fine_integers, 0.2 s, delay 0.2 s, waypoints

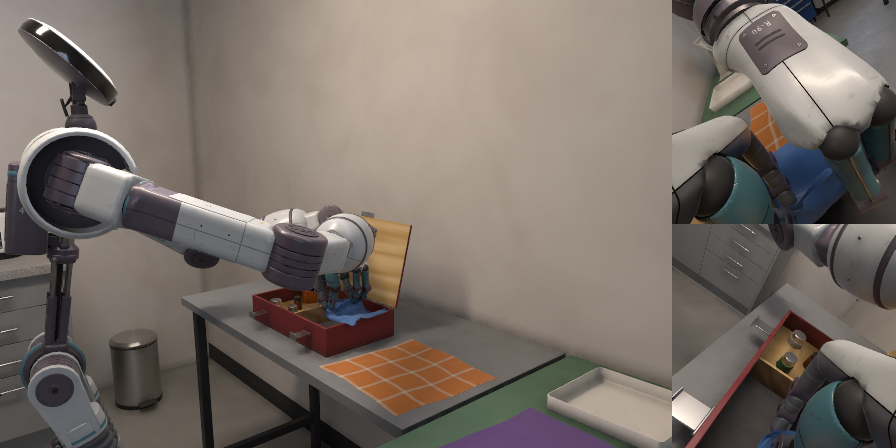R 652 -82 958, 0 -1 -100, -18 98 -1, 0, tips 21 45 152, 29 65 154, 6 66 154. L 747 -63 958, 1 0 -100, -17 99 0, 0, tips 22 -48 152, 29 -68 154, 6 -65 153. Base. Camera -75 -1516 1493, 46 87 -18, 88 -47 -3
65155,-8152,95831,2911,-31227,112,8,2060,4499,15242,2927,6488,15377,598,6605,15392,74694,-6290,95838,-2641,31226,17,0,2168,-4824,15215,2898,-6782,15383,627,-6513,15293,0,0,0

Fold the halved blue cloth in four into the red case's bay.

63925,-4092,92831,2737,-31281,108,0,2360,6438,14538,2880,5369,14932,592,6101,15074,73465,-2229,92838,-2488,31273,63,0,2351,-6630,14514,2881,-5492,14877,653,-6131,15098,35,11,-1
